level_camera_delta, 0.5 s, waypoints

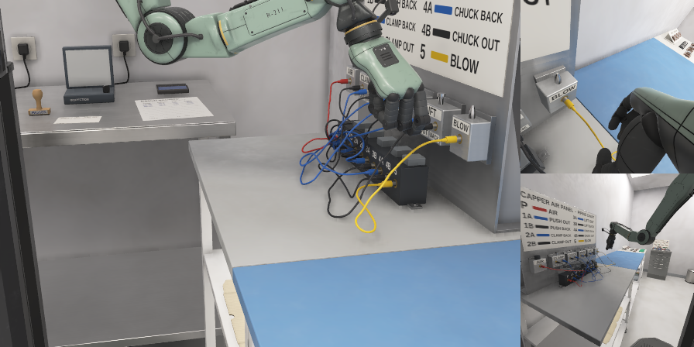R 239 284 1100, 7 95 29, 51 22 -83, 21, tips 22 28 129, 22 84 130, 8 52 89, -14 48 80. Base. Camera 477, 0 32 95, 100 1 0

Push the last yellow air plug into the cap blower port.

R415500508489423487506t500496500i500504500m500500500r500500499 B500500500
